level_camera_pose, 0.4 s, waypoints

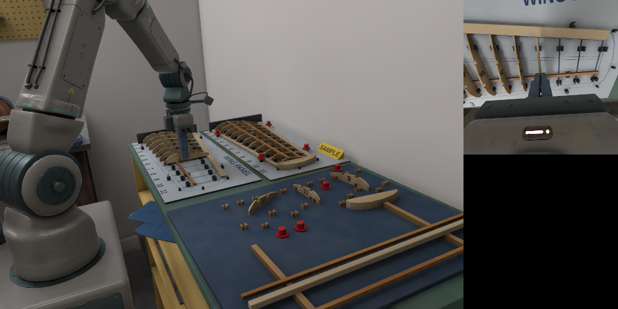R -162 337 988, 0 100 -1, 39 -1 -92, 2. Base. Camera 387, -2 34 94, 100 7 0
R459584497500600499539499408002 B500500500

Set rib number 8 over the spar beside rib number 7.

R459586497500600500539500408000
